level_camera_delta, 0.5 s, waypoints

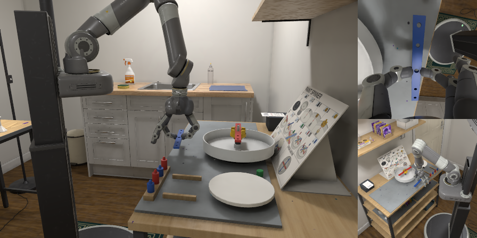R -6 346 1022, -4 100 0, -99 -4 10, 14, tips 0 -22 158, 30 95 176, 0 16 160, -30 94 176. Base. Camera 416, 0 25 97, 100 2 0

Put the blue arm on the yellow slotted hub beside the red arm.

R582457495501437499486t500517490i500500499m500474484r500500500 B500500500
